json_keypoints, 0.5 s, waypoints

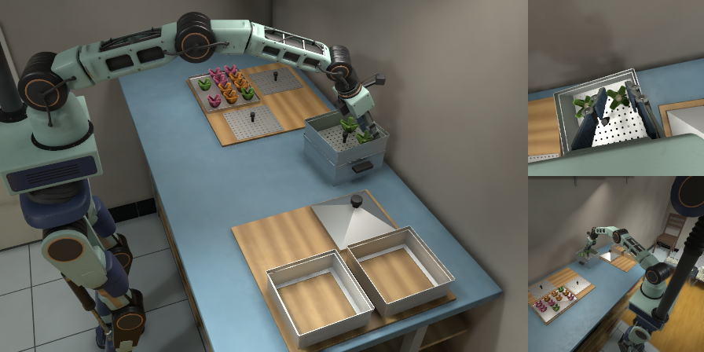R 835 -156 979, 48 5 -87, 7 -100 -2, 43. Base. Camera 118 -1148 1822, 28 71 -65, 93 -37 0
{"arm": {"points": [777.3, -162.0, 1083.7, 833.3, -124.7, 979.6, 837.5, -187.1, 978.2]}, "base": [0.0, 0.0, 0.000]}

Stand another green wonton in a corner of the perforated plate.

{"arm": {"points": [776.8, -161.5, 1078.3, 833.0, -125.5, 974.1, 837.0, -185.4, 972.9]}, "base": [-0.1, 0.1, 0.000]}
